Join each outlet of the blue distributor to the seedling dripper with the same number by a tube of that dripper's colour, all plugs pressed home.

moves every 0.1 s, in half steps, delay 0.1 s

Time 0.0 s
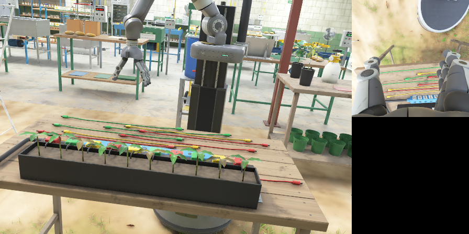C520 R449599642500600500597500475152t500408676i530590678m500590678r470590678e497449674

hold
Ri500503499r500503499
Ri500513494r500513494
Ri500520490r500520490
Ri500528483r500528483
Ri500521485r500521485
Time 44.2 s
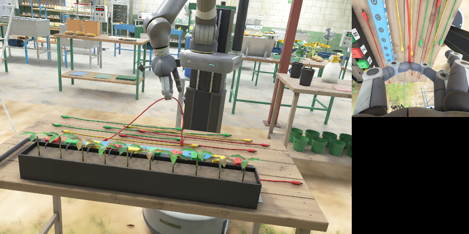C520 R506588544525597507510490599000t500486659i530595676m500507662r470595676e532458602

R556492493
R533518496
R507540497
R484552501
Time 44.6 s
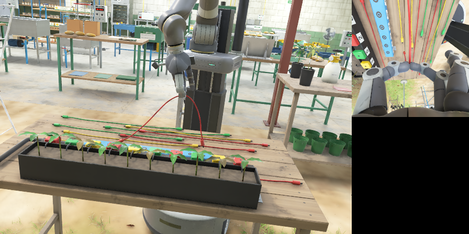C520 R516589542525597508510489599000t500486659i530595676m500507662r470595676e535458601

R467554502
R459552505
R457550505
R459552505
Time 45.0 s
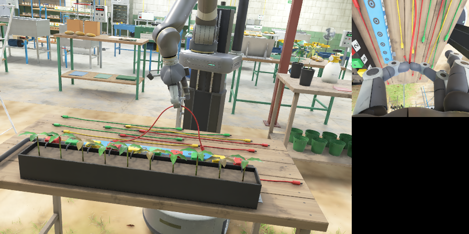C520 R509601543525596508510489599000t500486659i530595676m500507662r470595676e530465594

R463554504
R469556503
R477554502
R484554501
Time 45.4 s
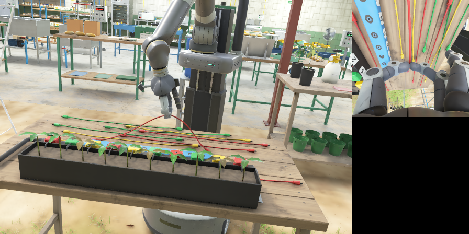C520 R501613544526596508510489599000t500486659i530595676m500507662r470595676e524473588

R489556502
R494556501
R496556499e481534482
R500556500
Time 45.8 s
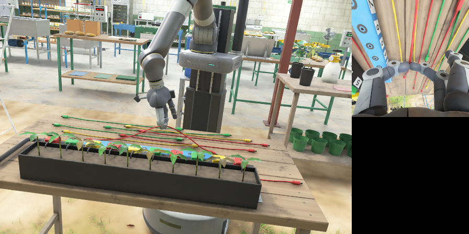C520 R499625544525596508510489599000t500487659i530595676m500507662r470595676e520481584

R498556502
R498556500
R498552500
R498544502
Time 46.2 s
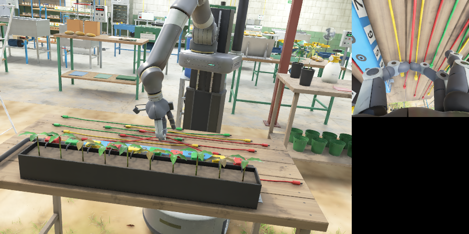C520 R499638544525596508510489599000t500487659i530595676m500507662r470595676e517490579

R498526502
R500510502
hold
hold
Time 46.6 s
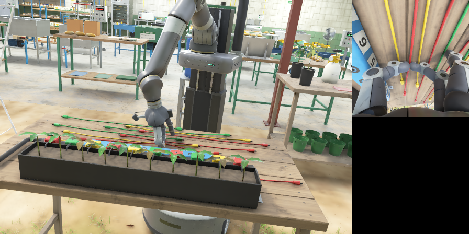C520 R498643544525596508510489599000t500487659i530595676m500507662r470595676e516492578

hold
hold
hold
hold
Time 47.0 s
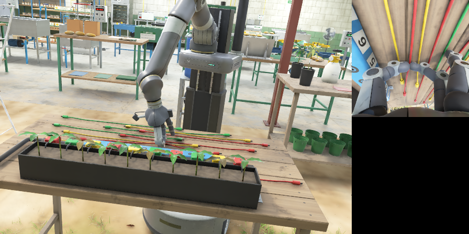C520 R498643544525596508510490599000t500487659i530595676m500507662r470595676e516492578

hold
hold
hold
hold
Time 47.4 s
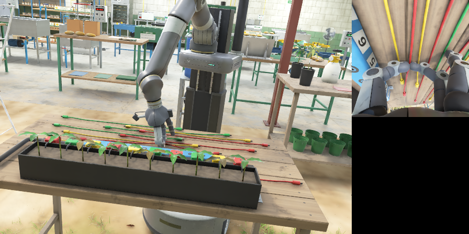C520 R499643544525596508510490599000t500487659i530595676m500507662r470595676e516492578

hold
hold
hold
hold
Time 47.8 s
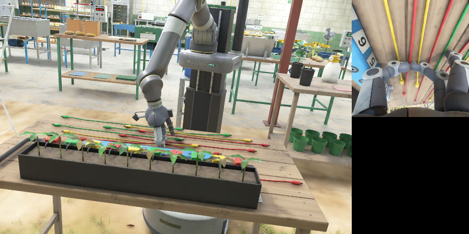C520 R498643544525596508510489599000t500487659i530595676m500507662r470595676e516492578

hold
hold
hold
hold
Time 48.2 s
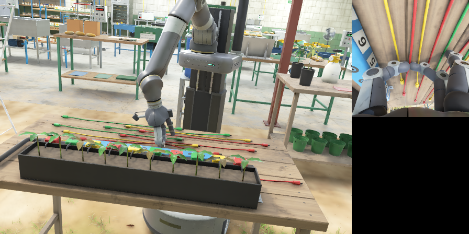C520 R498643544525596508510489599000t500487658i530595676m500507662r470595676e516492578

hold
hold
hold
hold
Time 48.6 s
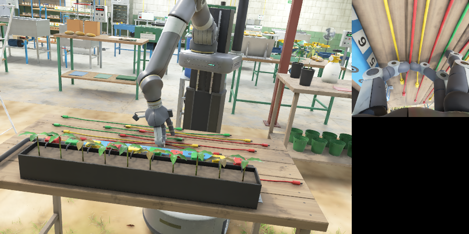C520 R499643544525596508510489599000t500487658i530595676m500507662r470595676e516492578

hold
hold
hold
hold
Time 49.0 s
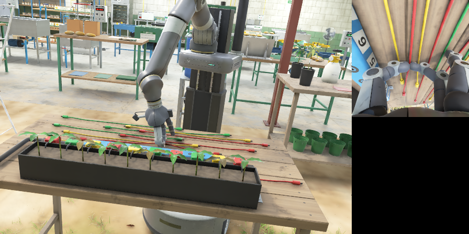C520 R498643544525596508510489599000t500487658i530595676m500507662r470595676e516492578

Ri500501500m500487491r500501500
Rt500502497i500510495m500495494r500510495
Rt500494499i500520489m500508497r500520489
Rt500489500i500521487m500514499r500521487
Rt500489500i500517488m500515500r500517488
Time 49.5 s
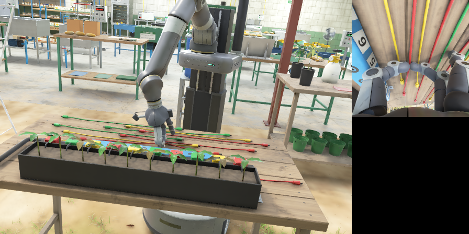C520 R498643544525596508510489599003t500484657i530609669m500510659r470609669e516492578

Ri500513490m500510501r500513490
Rt500497500m500504500
hold
hold
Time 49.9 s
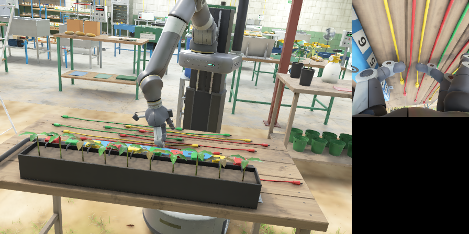C520 R498643544525596508510489599024t500476657i530624658m500523660r470624658e516492578

hold
hold
R500496500
R504486499
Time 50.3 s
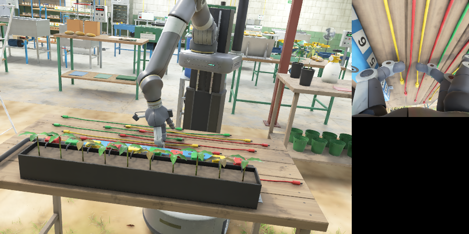C520 R499642544525596508510489599024t500475658i530625657m500523660r470625657e517492579

R519470497
R540460493500500502500
R567466489499498506500
R588478487501496508500
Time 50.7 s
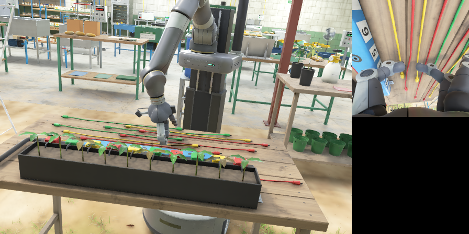C520 R505636543524597507510490599024t500475658i530625657m500523660r470625657e524485580

R600488485500494510500
R604496485500494510500
R604498483500494510500e585490502
R602500485500494510500
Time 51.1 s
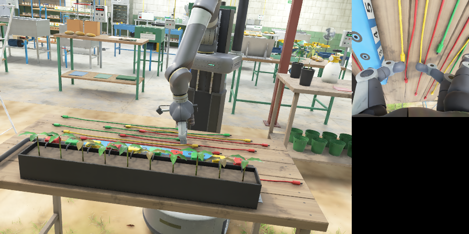C520 R526634540517598508507491599024t500475658i530625657m500523660r470625657e543482580

R600500485500496510500
R591500487499496508500
R571498490
R546498494500498502500
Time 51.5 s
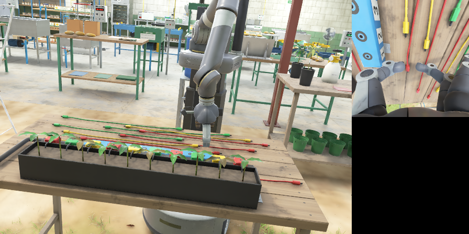C520 R547634537510599508504491600024t500475658i530625657m500523660r470625657e559482582

R521500495
R508500499
hold
hold
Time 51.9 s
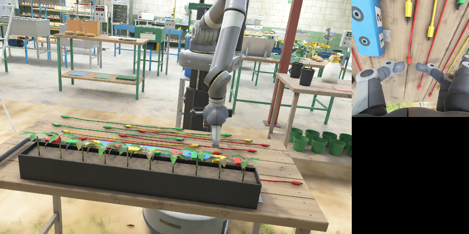C520 R552634536509599508504491600024t500475658i530625657m500523660r470625657e562482582

hold
R500518502500498500500
R499534504500496500500
R499540504500496500500
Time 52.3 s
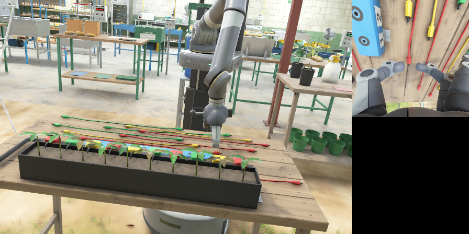C520 R551636536509599508502491600024t500475658i530625657m500523660r470625657e562485581

R500534502500496500500
R500528502
R500524502
R500522500
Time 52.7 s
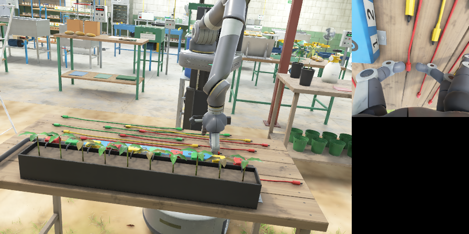C520 R551643537509599509500491600024t500475658i530625657m500523660r470625657e561490578

R500522500
R500514500
hold
Rt500499501
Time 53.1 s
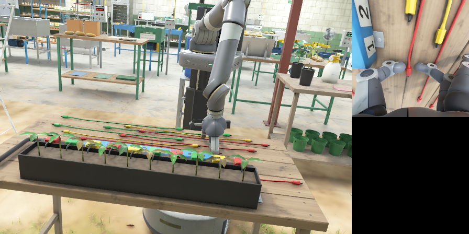C520 R551646537508599508500492600023t500476657i530625657m500523660r470625657e561492577

hold
Rt500498502
hold
Rt500503502m500496500
Rt500504501m500495500
Rm500495500
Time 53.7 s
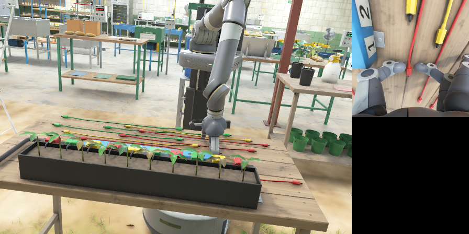C520 R551646536508599508500492600019t500478657i530625657m500520660r470625657e561492577

Rt500503501m500495500
Rm500495500
Rt500503501m500495500
Rm500495500
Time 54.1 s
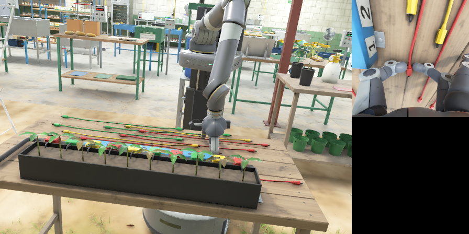C520 R551646536508599508500492600010t500481657i530625657m500514660r470625657e561492577

Rt500504500m500495500
Rm500495500
Rt500500499m500498499
Rt500502499i500497503m500494496r500497503
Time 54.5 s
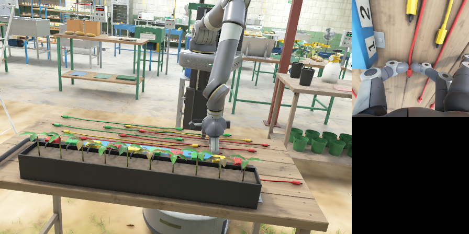C520 R551647536508599508500492600003t500483657i530625657m500510660r470625657e561492577

Rt500507497i500493506m500488493r500493506
Rt500508497i500493506m500487493r500493506
R500500502i500492506r500492506
R500494502t500508497i500492506r500492506
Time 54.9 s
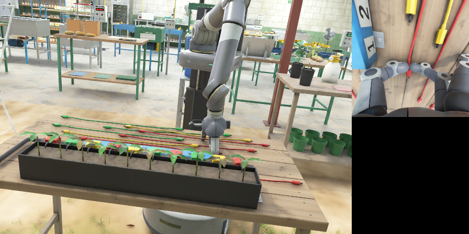C520 R551647537508599508500492600000t500484657i530617663m500508659r470617663e561492577

R500470502i500492506r500492506
R500444500498498500500t500505498i500492505m500492496r500492505
R498430500492488499500t500504499i500492505m500494497r500492505
R494430499486478500500t500503499i500495503m500495498r500495503e476432536
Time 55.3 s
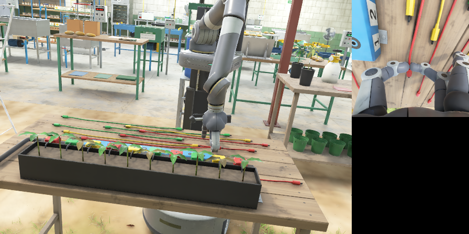C520 R551636537509599506496495600000t500485657i530607670m500508660r470607670e561483582

R490442496482472499500i500496502r500496502
R490458496480470497500i500499500r500499500
R490468496480468497500t500504498m500494496
R487470496480468497500t500505498m500493496
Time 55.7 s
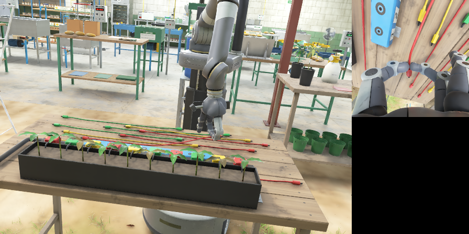C520 R549626536510599493474509596000t500485658i530604672m500508660r470604672e551471588

R485470495480470497500m500492496
R481470493480470497500t500505497m500491495
R477470490478468498500t500504498i500501499m500494497r500501499
R473472489478470500500t500503498i500504497r500504497
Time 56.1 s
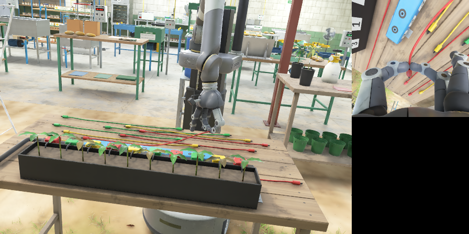C520 R545620534515597481452524584000t500485658i530605671m500508660r470604671e535465593

R466472486477472504500i500506496r500506496
R460474483476474508500
R456478482475478514500i500505498r500505498
R453482480475484518500
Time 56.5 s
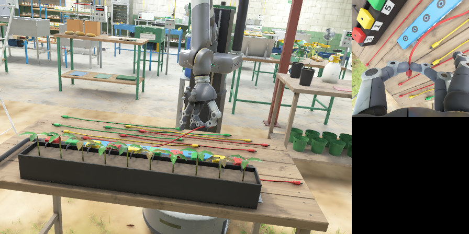C520 R537614530513593466434534568000t500485658i530611667m500508660r470611667e520462599

R453484480474492522500
R453488480473496526500i500501499r500501499
R456490482475500528500i500503497r500503497
R460492485477504530500e527502486
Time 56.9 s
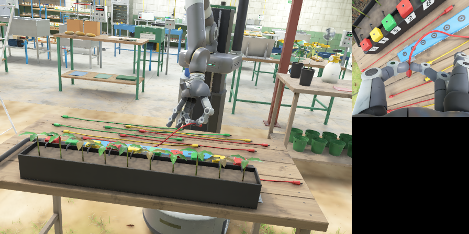C520 R526611525498586449425533558000t500485658i530613666m500508660r470613666e516462601

R464494484477506530500i500499500r500499500e536508478
R468498486477506530500e536518470
R471502489477506530500
R475504490476506532500
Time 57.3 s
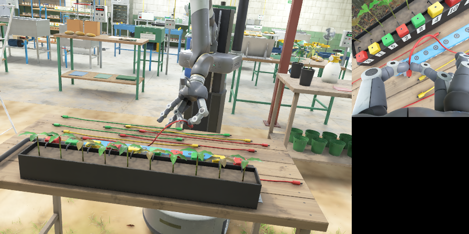C520 R519610522479573436420525555000t500485658i530613666m500508660r470613666e523465596

R479508490478506533500
R483510491479508531500
R485512491477508530500
R485514491476506532500
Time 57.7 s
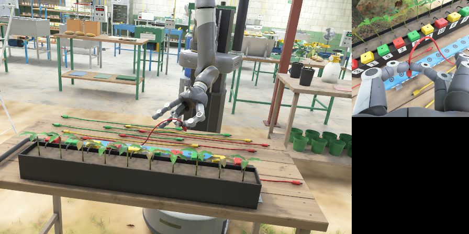C520 R514611519461555426418515555000t500485658i530613666m500508660r470613666e530476585

R487518492476504532500
R489522492476504532500
R490530490478504533500
R490540490479502529500
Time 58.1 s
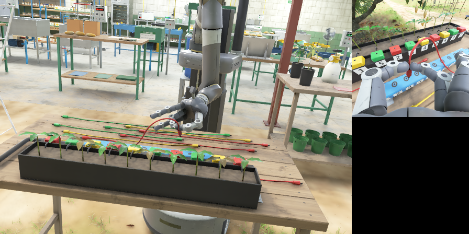C520 R511615517448532420417504555000t500485658i530613666m500508660r470613666e538495574

R493548491484502520500
R497548491
R501530496497500504500
R500512500i500499501r500499501
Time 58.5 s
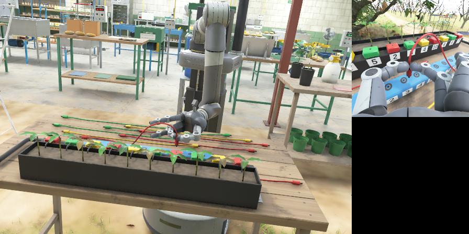C520 R510624515446521419417500556000t500485658i530613666m500508660r470613666e542510569

Ri500497502r500497502
Ri500495503r500495503
Ri500495504r500495504
Ri500495503r500495503
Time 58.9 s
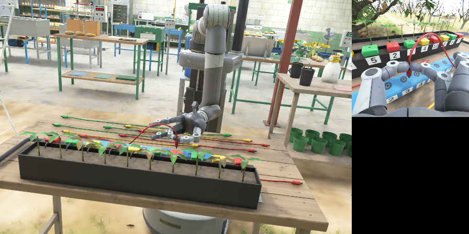C520 R510624515446521419417500556000t500485658i530609669m500508660r470609669e542511569

hold
hold
hold
hold
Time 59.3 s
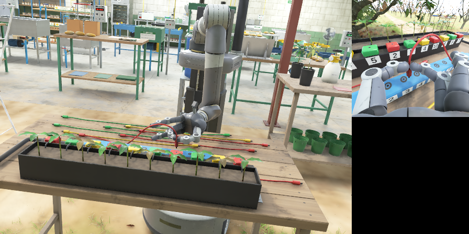C520 R510624515446521419417500556000t500485658i530605671m500508660r470605671e542511569

hold
hold
R511502494
R522504490
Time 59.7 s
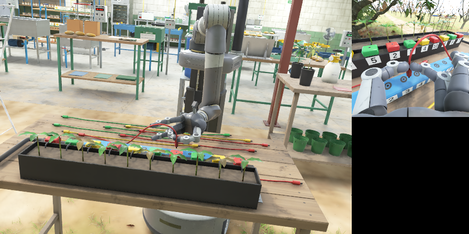C520 R511624515446521419417500556000t500485658i530605671m500508660r470605671e543511568

R520506491
R509506495
R500508498
R496510497
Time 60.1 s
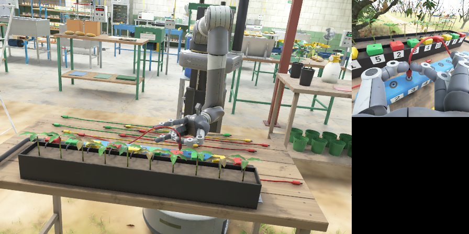C520 R514625513446521419417500556000t500485658i530605671m500508660r470605671e544513568

R495510495
R495510495
R496510497
R500508500
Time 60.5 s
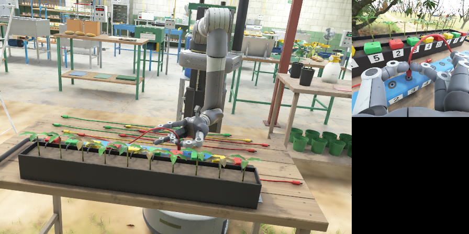C520 R513628512446520419417500556000t500485658i530605671m500508660r470605671e544515568

R503508507t500504498i500498502r500498502
R504510511t500505498i500497502m500493496r500497502
R506512515i500496502m500492496r500496502
R506512515t500504498i500498501m500494497r500498501
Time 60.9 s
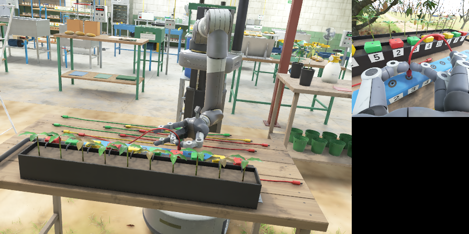C520 R514628513446520418417500555000t500485658i530602673m500508660r470602673e544516568

R502512513i500504498r500504498
Ri500507496r500507496
Ri500508495r500508495
R499510504i500506496r500506496
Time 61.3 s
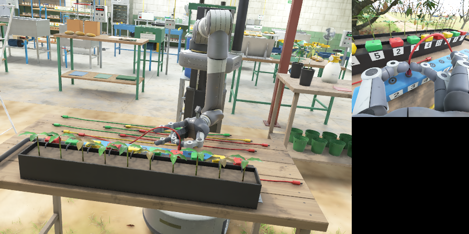C520 R514628514446520418417500555000t500485658i530608670m500508660r470608670e545516568

R499512504i500505497r500505497
R501520508
R500530510
R500538512
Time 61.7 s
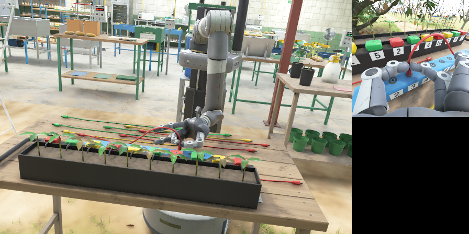C520 R514630515446519418417500555000t500485658i530613666m500508660r470613666e545518567

R500540512
R502544514t500505498i500498501m500493496r500498501
R500546512i500497502m500492496r500497502
R498546512t500506497i500496503m500492495r500496503
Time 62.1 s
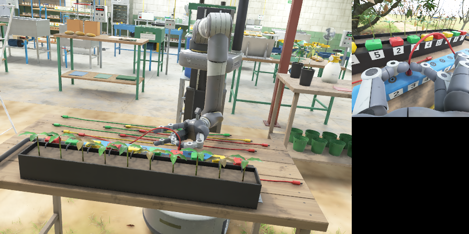C520 R514630514446518418417501555000t500485658i530611667m500508660r470611667e545519567

R498544510i500496503m500491494r500496503
R497532506i500495503m500490494r500495503
R497518504
R498510502t500507497i500497502m500488494r500497502
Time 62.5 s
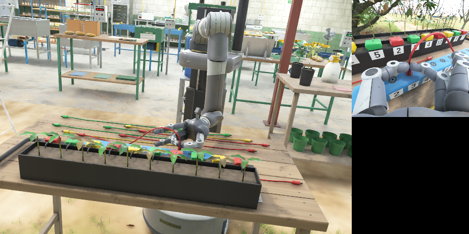C520 R514630514446520418417501555000t500485657i530606671m500508660r470606671e545518567

R498504502i500496502m500488493r500496502
R498504500t500508496i500495502m500487492r500495502
R498504500
Rt500509495i500495503m500486491r500495503
hold
